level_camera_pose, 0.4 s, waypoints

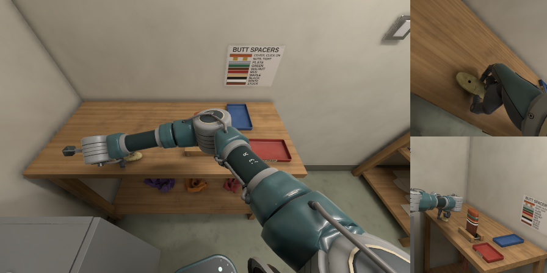R -316 539 359, -2 100 0, -6 -1 100, 23, tips 16 20 107, 17 72 107, 7 44 68, -10 40 60, -21 40 55. Base. Head -18 48. Camera 1368, 1 75 66, 100 -1 0
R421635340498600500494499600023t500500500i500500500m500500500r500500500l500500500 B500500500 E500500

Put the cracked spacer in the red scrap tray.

R421627340498600500493500600008t500507498i501494498m500500496r500501497l500501498
